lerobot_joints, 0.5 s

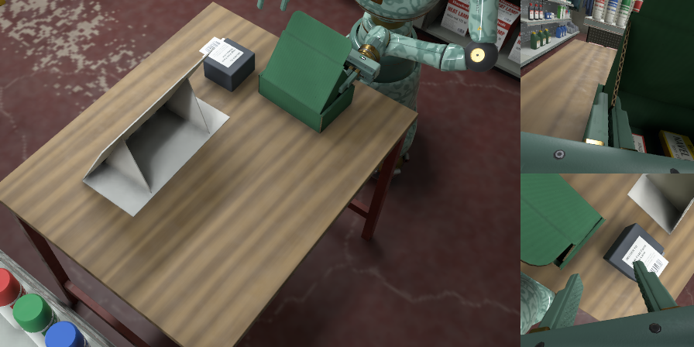R joints 84 38 -66 120 111 -128 64, 491 -150 256, 38 2 -92, 74 -60 30, 60. L joints 49 34 -92 111 -16 -98 131, 508 110 107, 100 -2 -9, -1 -100 3, 2. Torso joints 311. Base. Camera 1593 639 1459, -44 -33 -84, -61 80 1
{"right_j1.pos": 83.9, "right_j2.pos": 38.4, "right_j3.pos": -65.8, "right_j4.pos": 119.5, "right_j5.pos": 110.6, "right_j6.pos": -127.6, "right_j7.pos": 64.4, "right_grip.pos": 54, "left_j1.pos": 48.7, "left_j2.pos": 33.5, "left_j3.pos": -91.8, "left_j4.pos": 111.4, "left_j5.pos": -16.0, "left_j6.pos": -97.9, "left_j7.pos": 131.2, "left_grip.pos": 2, "t1.pos": 311.0, "forward.pos": 0.0, "left.pos": 0.0, "turn_left.pos": 0.0}

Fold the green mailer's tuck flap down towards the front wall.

{"right_j1.pos": 93.4, "right_j2.pos": 13.7, "right_j3.pos": -68.3, "right_j4.pos": 85.9, "right_j5.pos": 131.4, "right_j6.pos": -139.7, "right_j7.pos": 38.6, "right_grip.pos": 54, "left_j1.pos": 48.6, "left_j2.pos": 33.3, "left_j3.pos": -91.8, "left_j4.pos": 111.1, "left_j5.pos": -15.9, "left_j6.pos": -98.0, "left_j7.pos": 131.2, "left_grip.pos": 0, "t1.pos": 311.8, "forward.pos": 0.0, "left.pos": 0.1, "turn_left.pos": 0.0}
